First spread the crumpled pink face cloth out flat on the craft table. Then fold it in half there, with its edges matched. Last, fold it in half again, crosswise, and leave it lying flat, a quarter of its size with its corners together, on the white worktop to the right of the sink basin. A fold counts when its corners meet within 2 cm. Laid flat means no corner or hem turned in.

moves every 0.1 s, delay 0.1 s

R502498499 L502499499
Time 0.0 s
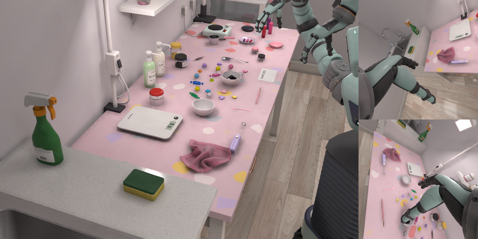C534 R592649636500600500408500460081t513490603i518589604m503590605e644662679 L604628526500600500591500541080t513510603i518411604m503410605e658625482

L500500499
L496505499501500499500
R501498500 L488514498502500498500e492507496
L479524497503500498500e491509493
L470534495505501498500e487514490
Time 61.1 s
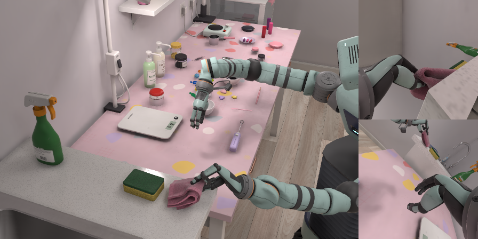C534 R520705549493598484458483411036t513515604i518564605m504563606e578690628 L513678442406519471522597492001t509473605i514456606m505462553e630711465

L504485505504503509500
L504488504503502507500
L504493502
hold
hold
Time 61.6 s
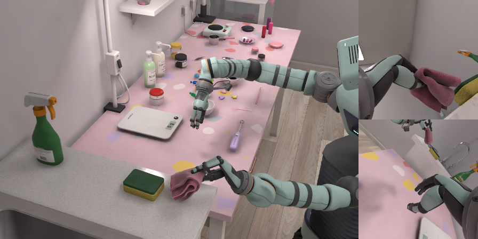C534 R520705549493598484458483411036t513515604i518564605m504563606e578690628 L513671444403508476509600497001t508473605i514456606m505462553e629706466

hold
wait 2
L505506501501500502500
L507512500501500504500
L509513497501500504500
L511512495502500504500
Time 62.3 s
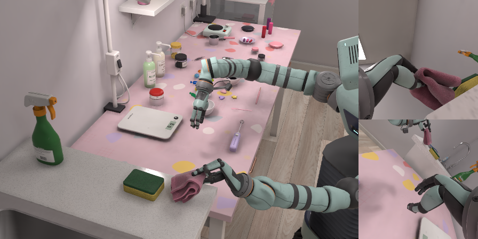C534 R520705549493598484458483411036t513515604i518564605m504563606e578690628 L514675444403505476505600498001t508473605i514456606m505462553e630710465

L512509493502500504500
L513508493502500504500
L514508492502500504500
L514508491501500503500
L514507492
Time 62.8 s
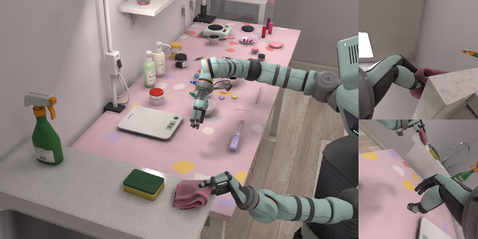C534 R520705549493598484458483411036t513515604i518564605m504563606e578690628 L519681440403499476499600501001t508472605i514456606m505462553e633716462

L513506493500500501500
L512506494
L511505495
L507502498
hold
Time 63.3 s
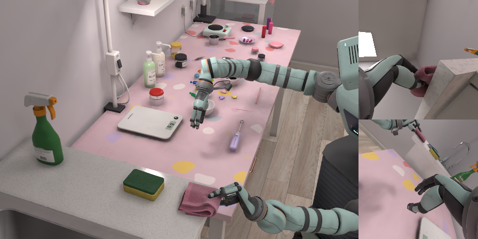C534 R520705549493598484458483411036t513515604i518564605m504563606e578690628 L525685435403498476498600501001t508472605i514456606m505462553e638723458

hold
hold
hold
L502498500
hold
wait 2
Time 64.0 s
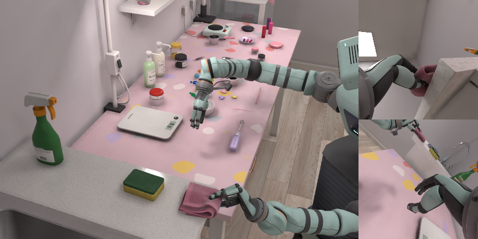C534 R520705549493598484458483411036t513515604i518564605m504563606e578690628 L524685435403498476498600501001t508472605i514456606m505462553e637723458

L498496502498500495500
L495494504496500490500
L494493505496500488500
L494494505496500488500
L493495505495500488500
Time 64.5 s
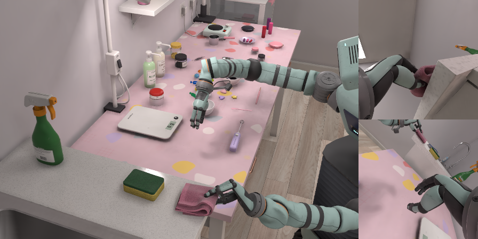C534 R520705549493598484458483411036t513515604i518564605m504563606e578690628 L521684437404513476514599495001t509473605i514456606m505462553e636720458

L493496505495500488500
L493496506496501489500
L494497506496501490500
L498498505498500494500
L501498503
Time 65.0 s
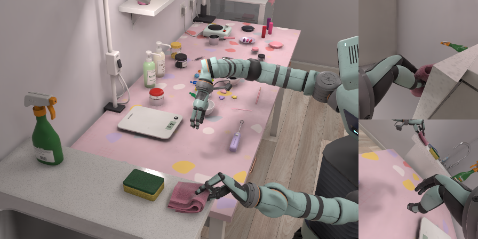C534 R520705549493598484458483411036t513515604i518564605m504563606e578690628 L516684439408528475532594488001t509473605i514456606m505462553e634712458

hold
hold
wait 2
L504499502
hold
hold
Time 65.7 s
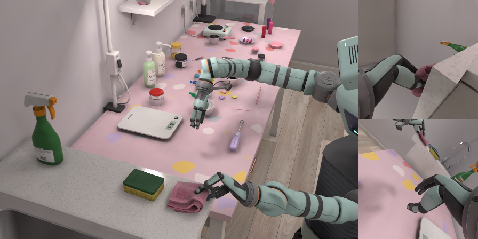C534 R520705549493598484458483411036t513515604i518564605m504563606e578690628 L516684439408528475532594488001t509473605i514456606m505462553e634713458

hold
Lt505486496i502513495m500500501
Lt504495498i500501499m500501504
L503497502t503506499i498485500m500501507
Lt503509500i498482500m500499506
Lt504510500i499483499m500500505
Lt502506500i500491499
Li500498500m500501502
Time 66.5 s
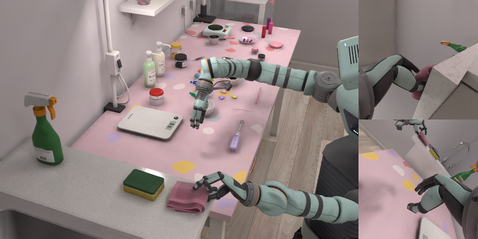C534 R520705549493598484458483411036t513515604i518564605m504563606e578690628 L516684439408529475532594488019t513482605i513438605m505463561e634712458

Lt499500500
hold
L504498502i500501500
L504497502
L503496502
hold
